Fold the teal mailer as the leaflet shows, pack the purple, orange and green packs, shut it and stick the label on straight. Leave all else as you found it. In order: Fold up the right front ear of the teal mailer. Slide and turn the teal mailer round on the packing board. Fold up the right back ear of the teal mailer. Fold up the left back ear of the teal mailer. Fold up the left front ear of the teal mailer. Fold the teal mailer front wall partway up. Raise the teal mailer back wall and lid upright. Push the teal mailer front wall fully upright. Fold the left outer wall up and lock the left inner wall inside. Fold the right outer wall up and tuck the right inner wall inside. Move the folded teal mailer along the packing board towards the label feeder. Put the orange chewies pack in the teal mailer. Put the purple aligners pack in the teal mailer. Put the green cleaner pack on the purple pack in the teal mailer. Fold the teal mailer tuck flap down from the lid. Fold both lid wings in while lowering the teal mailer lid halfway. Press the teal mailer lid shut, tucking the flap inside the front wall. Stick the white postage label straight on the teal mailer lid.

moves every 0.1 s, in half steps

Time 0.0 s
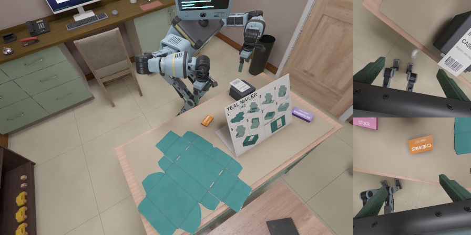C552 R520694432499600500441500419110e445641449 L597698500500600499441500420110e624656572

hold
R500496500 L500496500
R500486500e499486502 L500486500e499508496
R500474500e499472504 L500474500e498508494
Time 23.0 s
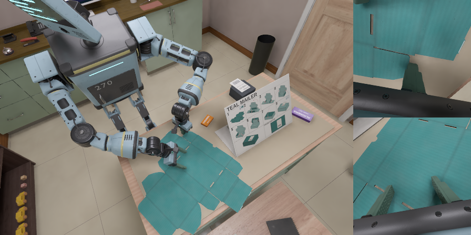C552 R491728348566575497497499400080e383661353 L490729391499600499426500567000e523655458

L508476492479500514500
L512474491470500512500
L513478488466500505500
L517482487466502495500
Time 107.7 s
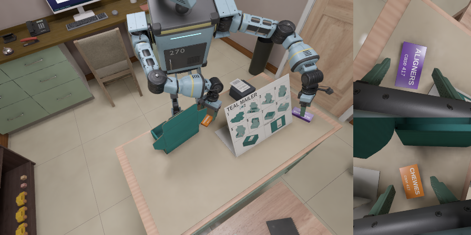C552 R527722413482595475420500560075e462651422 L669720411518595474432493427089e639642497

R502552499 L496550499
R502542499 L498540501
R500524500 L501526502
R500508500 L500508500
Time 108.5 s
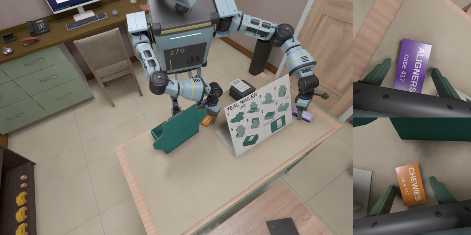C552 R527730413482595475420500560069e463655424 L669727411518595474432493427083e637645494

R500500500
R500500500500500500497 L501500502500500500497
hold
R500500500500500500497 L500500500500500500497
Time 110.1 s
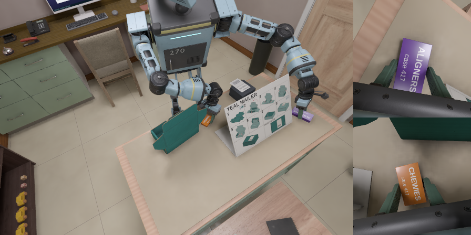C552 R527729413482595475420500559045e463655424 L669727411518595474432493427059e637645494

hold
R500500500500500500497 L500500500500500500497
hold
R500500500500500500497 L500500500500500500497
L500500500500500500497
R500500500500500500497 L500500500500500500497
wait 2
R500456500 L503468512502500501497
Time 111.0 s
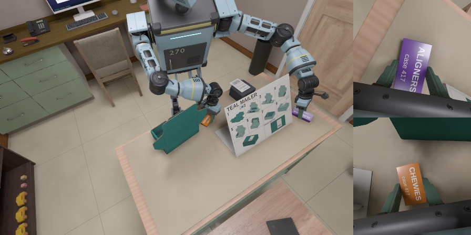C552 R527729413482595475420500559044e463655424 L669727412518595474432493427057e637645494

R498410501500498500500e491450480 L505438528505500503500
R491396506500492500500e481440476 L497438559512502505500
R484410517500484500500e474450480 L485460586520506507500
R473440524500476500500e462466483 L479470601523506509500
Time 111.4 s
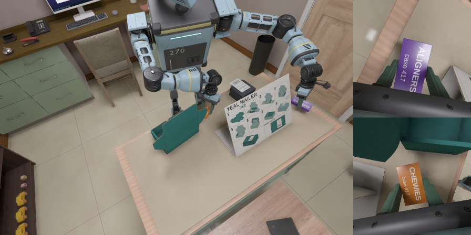C552 R524708415484595473415501552044e459644420 L667715426514598484430498428057e641638505

R464472530500468500500e457480484 L474474606525506510500
R459492533501464502500e453488487 L471478609528508511500
R459494531500464500500 L463474605528508511500
R457496526500464500500 L451470596528508511500
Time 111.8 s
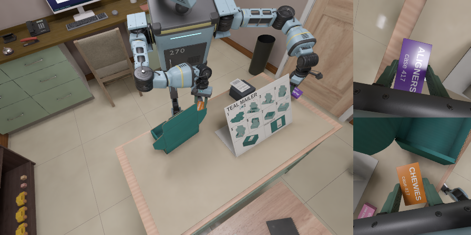C552 R515706422492595470404500528044e449640417 L660710449506600503426506433057e643633519

R455498518498464501500 L437468585525510510500
R452496504498464501500 L422464566523512509500
R447496493501464502500 L410464550521512509500
R441496480501464502500e419476498 L401466534519512508500
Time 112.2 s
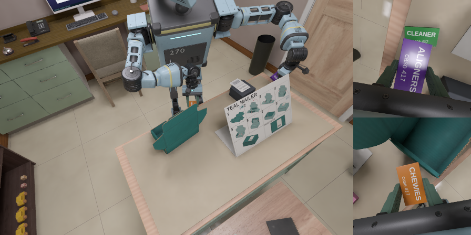C552 R504705423500595469400500500044e435638415 L642702463501598518420511441057e643630528

R436496469500466500500e410472505 L400466520514510507500
R431496456500466500500e402476513 L396472504510508506500
R430496444500464500500e398476520 L395480492503506503500
R427496434501466502500e397476527 L395490478496502501500
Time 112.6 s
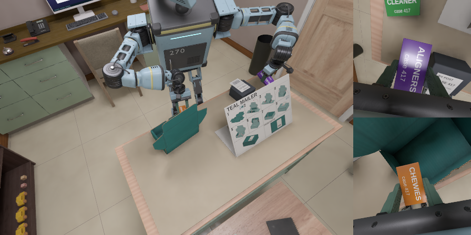C552 R489704412508595471404500473044e414632418 L620697463499597523417512446057e643630525

R426494428499466502500e403478533 L398494465489500499500
R425496427498466501500e413484539 L402500455485498498500
R425498427500468500500e425484538 L404502451483496498500
R426496428501468502500 L404504449483496498500e491512424
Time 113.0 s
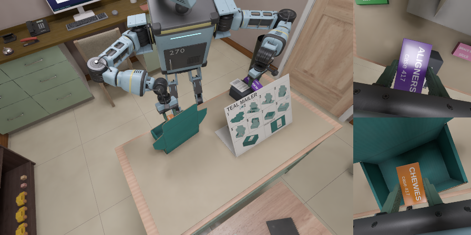C552 R473703396515595474413500451044e394628426 L598697454501599512418508443057e643633512

R431496435501470502500 L404504451482496496500
R458494457498480501500 L404502449481496497500
R486502487 L404504451483496498500
L406502450483496498500e463518406
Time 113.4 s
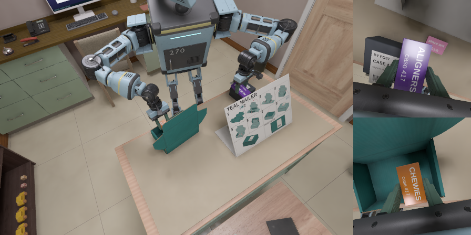C552 R465703389518595475420500441044e388627430 L577697442504600500420503440057e638638492

L414502454482498496500e458514412
L445500471489498499500
hold
L500502500498500501500
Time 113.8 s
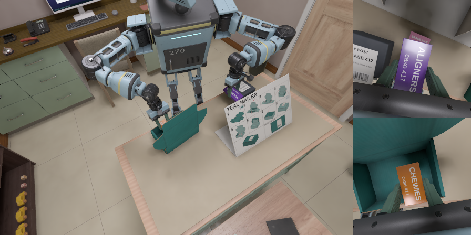C552 R465703389518595475420500441044e388627430 L567698437505600493421500439057e632640479

L502500501
hold
R501504498 L493500498
R511526487500498500500 L458502490497500497500
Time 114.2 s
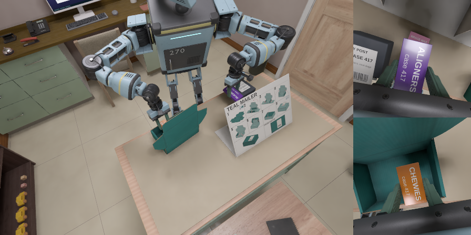C552 R466703389518595475420500440044e388627430 L566698437506600492421500439057e632640479

R520550474500496500500 L421504481492500494500
R518566475502496499500 L403506476490500492500
R511570485 L398504475490498492500e415514411
R505572495 L399504477490498494500e408510417
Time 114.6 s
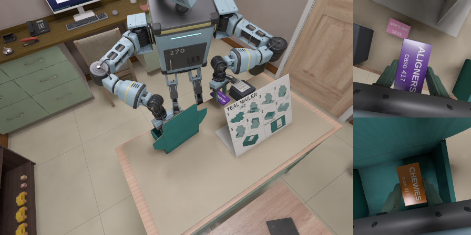C552 R469718384519595476421500439044e394634426 L545699432512598485421500439057e616644461

R502570499 L399504477488500495500e402510426
R500556500 L401506478490500492500e397512436
R500536500 L401502476490500492500e393508445
R501520502 L401504478490500492500e391502454
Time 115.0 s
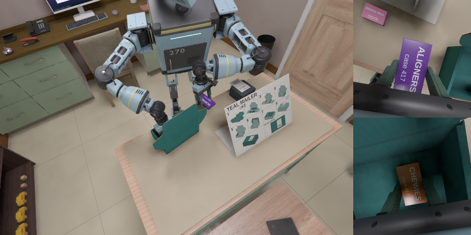C552 R470729384519595476421500439044e397640425 L523700427518596478421500438057e594646446

L408504481490500494500e397480461
L443500486493500498500e436474475
L482500494e480488493
R500500500
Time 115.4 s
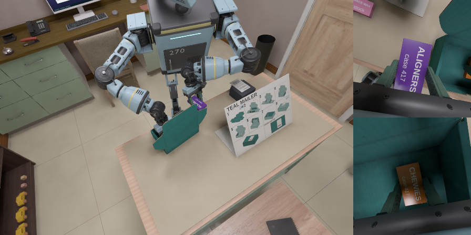C552 R470729384519595476421500439044e397641425 L513700424520595474421500438057e579643440

L502500501
hold
hold
R500500500500500500511
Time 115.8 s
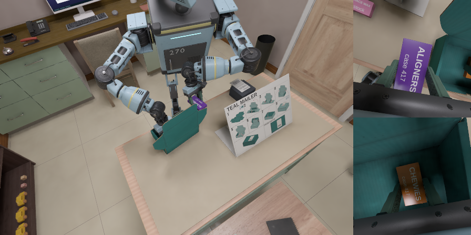C552 R470729384519595476421500439044e397641425 L513700425520595474421500438057e579643441

hold
hold
hold
R497478503
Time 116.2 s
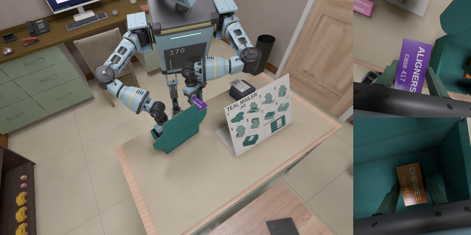C552 R470729385519595476421500439055e397641425 L513700425520595474421500438057e579643441

R494438508
R488408511e466450513
R485402512500498500500e467444515 L498500499
R470414506498498501500e460454523 L484500488
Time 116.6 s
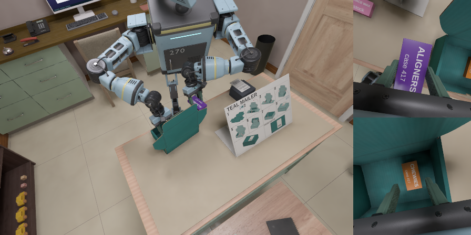C552 R467709387519595476422500438055e391631428 L512700424520595474421500438057e579643440

R445432496498496499500e447466536 L464500472
R423450489498494499503 L446500458
R409466484497494497500 L435498451
R406474481497494497500 L433500449
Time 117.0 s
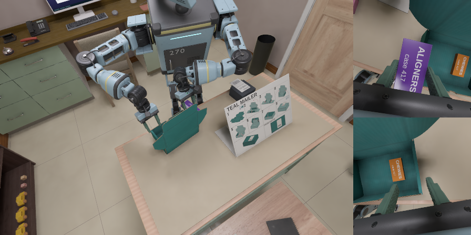C552 R452700385522594474424500436058e378626438 L502700416520595474421500438057e568643438

R406476479497494497500 L433502449500500500500e425492497
R408476479497494497500 L433500449
R408476481496494499500 L433500447
R428484486498496499503 L448502460
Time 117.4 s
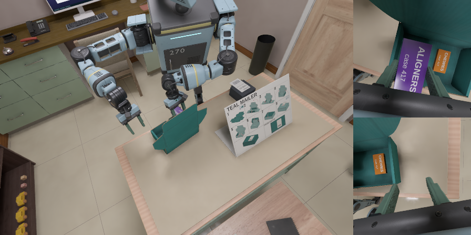C552 R430694380525593473427500432058e368626450 L486700403520595475421500438057e551642438

R467490492 L477500481
R493498498
hold
hold
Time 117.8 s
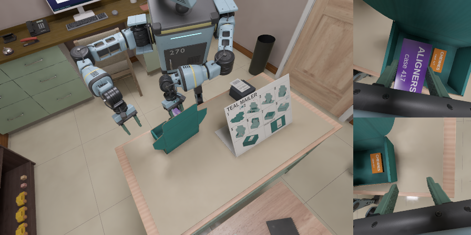C552 R428694379526593473427500432061e366627452 L485700402520595474421500438057e548642439

hold
hold
hold
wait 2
L506524482502504499500
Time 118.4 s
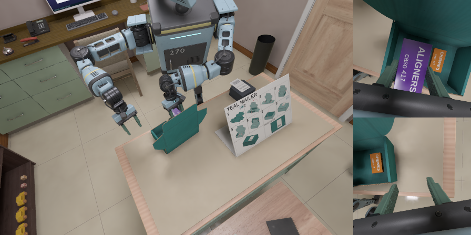C552 R428694379526593473427500432061e366626452 L484700402520595474421499438057e548642439

L512550466502506499500
L509566473
L503570489e487530507
L499572498
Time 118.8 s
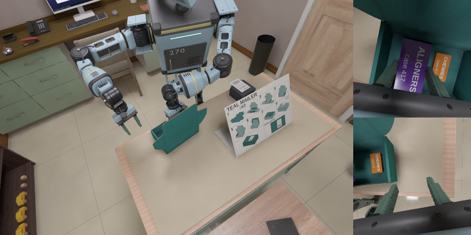C552 R428694379526593473427500432061e366627452 L486714397519595475420500440057e546648440

L500570500
L501556502
L500538500
L500518500
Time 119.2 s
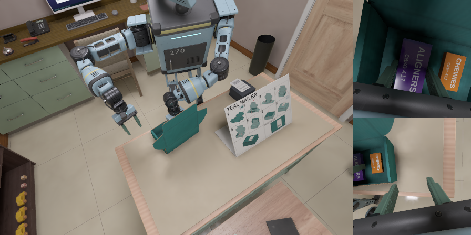C552 R428694379526593473427500432061e366627452 L486726397519595474420500440057e544655443

hold
L500500500
hold
L500500500500500500512
hold
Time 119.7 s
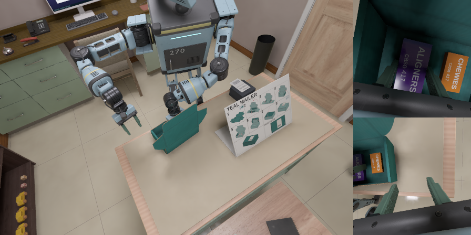C552 R428694379526593473427500432061e366627452 L486726397519595474420500440062e544655443

hold
hold
L500494500
L497456503
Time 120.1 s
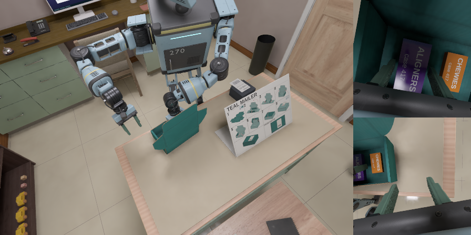C552 R428694379526593473427500432061e366627452 L486725397519595474420500440069e544655443

L494414508e514452482
L499396511500502500500e520440480
L508402516502504499500e531448484
L538430527504510501500e564466485
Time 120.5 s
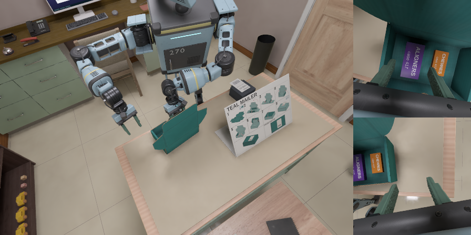C552 R427694379526593473427500432061e366626452 L487704400518595474418500443069e549644439

L570460538507516504500e600482488
L590478543508518506500e617490498
L595490546507520504500e618496509
L593494546507520504500e614496518
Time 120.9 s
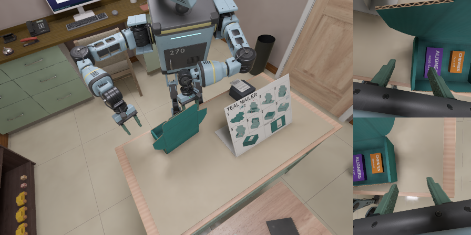C552 R428694379526593473427500432061e366627452 L506699410511597477411499455069e572641439

L593496548510520506500e614496526
L593494548510520506500
L595498548509520504500
L595498546509520504500
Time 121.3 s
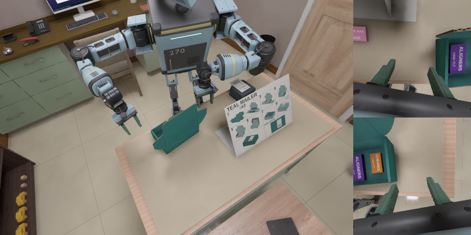C552 R428694379526593473427500432061e366627452 L527698420504598482405498469069e597640446

L593500546509520504500e601490561
L593500548510520506500e594488568
L593500548512518505500e592490577
L595504548511518503500e586492583
